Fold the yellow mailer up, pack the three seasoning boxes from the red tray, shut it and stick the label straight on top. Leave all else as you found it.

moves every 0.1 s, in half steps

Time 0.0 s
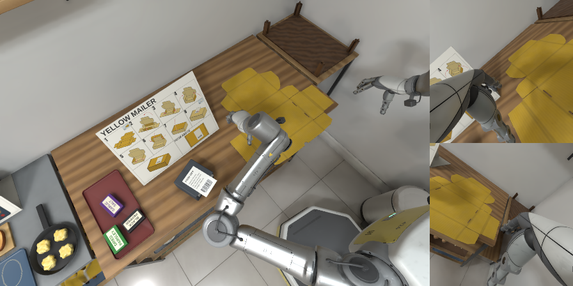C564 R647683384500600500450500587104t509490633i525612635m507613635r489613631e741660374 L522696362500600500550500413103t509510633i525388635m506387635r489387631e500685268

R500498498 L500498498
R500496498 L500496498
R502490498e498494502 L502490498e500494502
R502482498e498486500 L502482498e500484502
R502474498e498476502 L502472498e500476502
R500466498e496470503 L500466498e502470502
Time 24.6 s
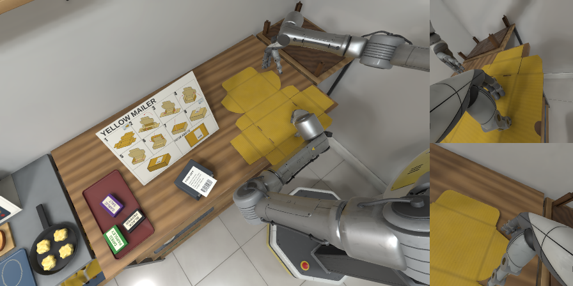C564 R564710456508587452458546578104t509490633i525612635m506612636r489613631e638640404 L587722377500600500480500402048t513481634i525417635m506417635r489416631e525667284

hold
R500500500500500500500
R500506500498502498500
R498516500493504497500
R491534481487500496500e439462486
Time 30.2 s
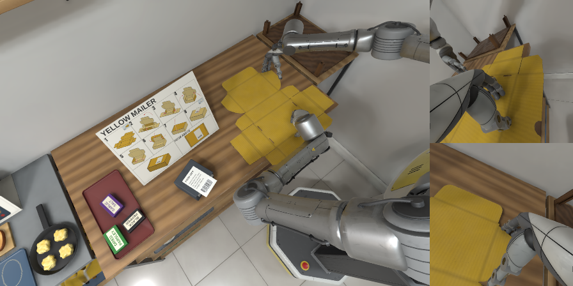C564 R565715453507589455457543579104t509490633i525614634m506617635r489614632e646634410 L587722377500600501480501402049t513482634i525417635m507417635r489416631e526667284

R507462491 Li500501500
R506452489
R510446486
R513442482
R516440477
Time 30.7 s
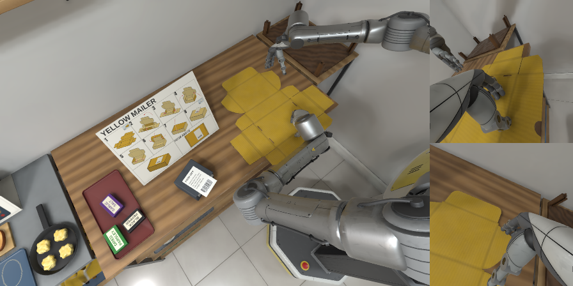C564 R567703450507589455457544579104t509490633i525612635m507612636r489614632e655629415 L587722377500600501480501402049t513482634i525417635m507417635r489416631e526667284

R526440471500490502500 Lt501495501
R533440466503480506500
R537450469503476508500
R537462477503476508500e557480513
R535470482503478508500e552480509
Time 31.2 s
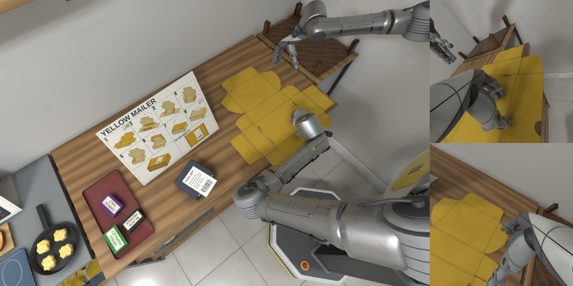C564 R575690442509591459444538573104t509490633i525612635m507612636r489614632e671624420 L587722377500600500480500402048t513481635i525417635m507417635r489416631e525667285

R533470482505480507500
R522480486503488504500
hold
Lt501496499
hold
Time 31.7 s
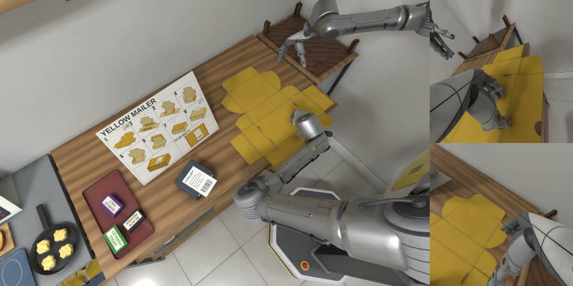C564 R580686440510592463436534569104t509490633i525612635m507612636r489614632e678622421 L587722377500600500480500402048t513481635i525417635m507417635r489416631e526667285

R496500503 Li500501500
R474508527499510496500 L497506494
R445518556497522492500 L501492494500500500500t501495500
R432534566496528490500 L518484489514500498500t500499500m499500500
R439550559499528492500 L537478481529502493500t500503500
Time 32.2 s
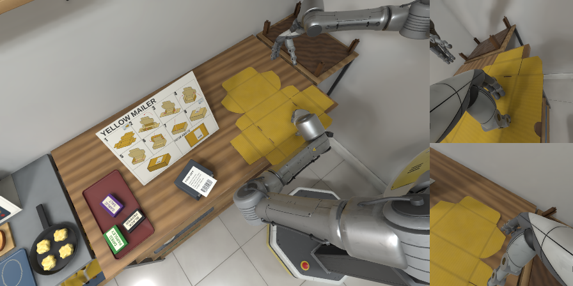C564 R570690450509590458446540575104t509490633i525612635m507612636r489614631e663623419 L588721377500600504480504402044t514478634i525418635m506416636r489416631e526668282

R458568542499522496500 L546482474539502491500m500501499
R474580527502516498500 L545488476541500493500i500499500
R488584514502510500500 L537500479541500493500
R497576505 L530508483539500491500
R502560500 L518514487529500493500
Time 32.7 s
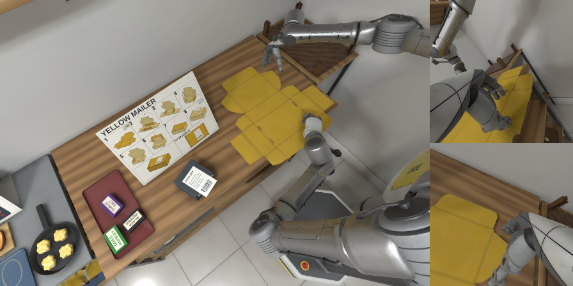C564 R564709457506589455457543580104t509490633i525612635m507612636r489614631e645631411 L599718373508593537481538409047t513481634i525417635m506417635r489417631e540680260

R502542498 L509514492516500497500
R502524498 L501514496510500498500e519510481
L501518496508500499500t500502501e517510483
L501518496508500499500e523510480
L501518496506500499500e529510479
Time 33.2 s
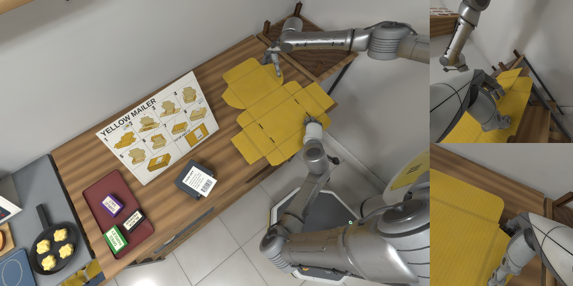C564 R563715457506590456457542580104t509490633i525612635m507612636r489614632e642634409 L600721372509589545482546413046t514479634i525417635m506417635r489417631e546684252

Lt499504501
Lt499505501
Lt499507501
Lt499508500
R502498498
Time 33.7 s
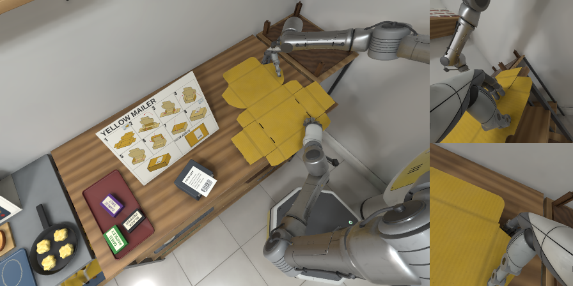C564 R564715457506590457457541580104t509489633i525612635m507612636r489614631e642634409 L600723371509588547482548414044t514478634i525417635m506417635r489417631e548684250

Lt498509500
R505498493t500501500 Lt498509501
R507500483e515498507 Lt498510501
R510500474
R509498470 Lt498510501
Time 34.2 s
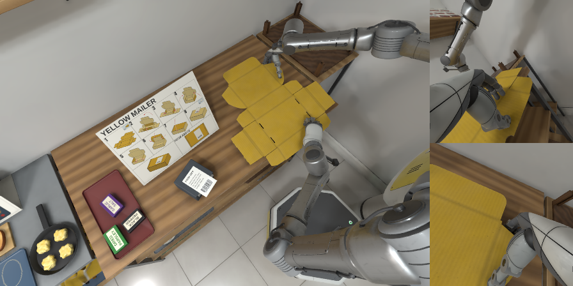C564 R564716455506590457457541580104t509490633i525612635m507612636r489614632e646634411 L600723372510588547482548414046t514479634i525417635m506417635r489417631e548684251

R509500470 L498502500t498511501
R509500470 L498494500496500501500
R508500474 L496486503492500501500
L497480505492500501500
L491482506486500502500t500500499
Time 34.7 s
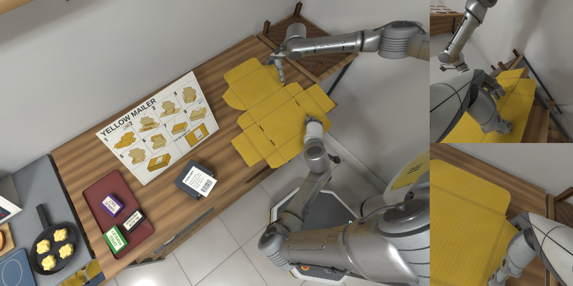C564 R566716449505590457457541580104t509490633i525613635m507612636r489614632e653636412 L600720372509590543482544412056t512490635i525417635m506417635r489417631e544683255

L479488510474500504500t500498499
L466492516465500508500t501495500
R502498498 L463496519461500509500t501494500
L461500523459500509500t501494500
L458506525459500509500e448438602
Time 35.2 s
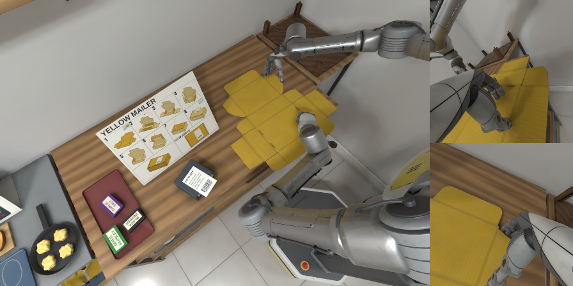C564 R566716449506590457457541580104t509490633i525612635m507612636r489614632e653636412 L591720375503599515480515403050t513483634i525417635m506417635r489417631e528672275

L463512523466500506500e463448581
L478522512482500503500e487474541
Rm500501500 L490524504
L495520497
Lt500499500
